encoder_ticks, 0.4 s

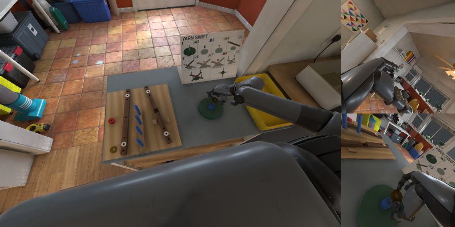R joints -15 76 -17 117 63 -32 0, 457 -366 100, 1 1 -100, 88 47 1, 19, tips 17 22 108, 26 69 109, 6 45 65, -13 42 58. L joints -14 61 69 133 -138 64 -71, 437 460 692, 99 -13 1, -13 -96 -24, 96, tips 17 13 122, 29 -106 123, 6 -107 125, -18 -107 121. Torso joints 761. Base. Head -13 62. Camera 113 -15 697, 46 -11 -88, -23 -97 0
1877,2911,1859,3382,2761,1683,2048,19,17,22,108,26,69,109,6,45,65,-13,42,58,1886,2741,2831,3565,478,2777,1242,96,17,13,122,29,-106,123,6,-107,125,-18,-107,121,761,0,0,2048,1895,2749

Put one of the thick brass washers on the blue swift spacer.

1879,2908,1855,3378,2761,1685,2044,4,17,24,106,26,65,107,6,45,65,-13,42,59,1886,2741,2832,3565,478,2777,1242,96,17,13,122,29,-106,124,6,-107,125,-18,-107,121,761,0,0,2048,1896,2748
